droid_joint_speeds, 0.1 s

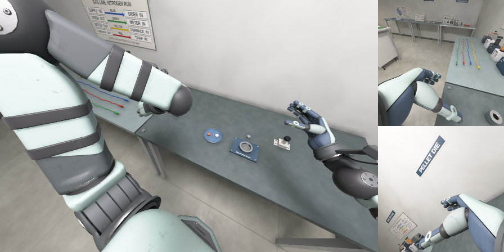R joints 133 37 22 118 -53 17 16, 524 -44 355, 5 98 17, 100 -5 4, 81, tips 13 -10 103, 18 89 104, 3 90 105, -11 90 102. L joints 170 22 23 138 83 -20 129, 361 398 280, 62 40 -67, 68 -71 20, 81, tips 13 10 103, 18 -89 104, 3 -89 105, -11 -90 102. Torso joints 729. Camera 119 45 610, 54 39 -75, 58 -81 0

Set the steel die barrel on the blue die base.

[0.00, 0.00, 0.00, -0.01, 0.00, -0.01, 0.00, 0.00, 0.000, 0.000, 0.000, 0.000, 0.000, 0.000, 0.000, 0.000, 0.000, 0.000, 0.000, 0.000, -0.01, -0.01, 0.01, -0.01, 0.00, -0.01, 0.00, 0.00, 0.000, 0.000, 0.000, 0.000, 0.000, 0.000, 0.000, 0.000, 0.000, 0.000, 0.000, 0.000, 0.000]
